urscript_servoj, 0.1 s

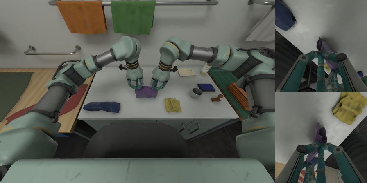R joints 92 35 -89 110 -118 101 48, 464 -109 552, 1 12 -99, -100 7 0, 0, tips 0 -10 148, 4 5 147, -6 4 148. L joints 77 16 -69 100 128 -128 -57, 469 2 554, -2 -13 -99, 100 -6 -1, 0, tips 0 11 147, 5 -5 147, -6 -4 147. Torso joints 348. Base. Head 0 52. Camera 102 -1 974, 62 0 -79, 0 -100 0
servoj([1.6095, 0.6048, -1.5621, 1.9248, -2.0630, 1.7646, 0.8440]) # right
rq_move(255) # right
set_thumb([0.000, -0.010, 0.148]) # right
set_index([0.004, 0.005, 0.147]) # right
set_middle([-0.006, 0.004, 0.148]) # right
servoj([1.3518, 0.2716, -1.1977, 1.7371, 2.2417, -2.2365, -0.9979]) # left
rq_move(255) # left
set_thumb([0.000, 0.011, 0.147]) # left
set_index([0.005, -0.005, 0.147]) # left
set_middle([-0.006, -0.004, 0.147]) # left
set_torso([0.348])
set_base([0.000, 0.000, 0.0000])
set_head([-0.0023, 0.9019])

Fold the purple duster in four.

servoj([1.6278, 0.6240, -1.5490, 1.9820, -2.0497, 1.7838, 0.8626]) # right
rq_move(227) # right
set_thumb([0.000, 0.010, 0.137]) # right
set_index([-0.016, -0.009, 0.131]) # right
set_middle([0.016, -0.010, 0.131]) # right
servoj([1.3858, 0.2804, -1.2228, 1.8006, 2.2695, -2.2120, -0.9260]) # left
rq_move(232) # left
set_thumb([0.000, -0.008, 0.137]) # left
set_index([-0.015, 0.009, 0.131]) # left
set_middle([0.016, 0.009, 0.131]) # left
set_base([0.000, 0.000, 0.0002])
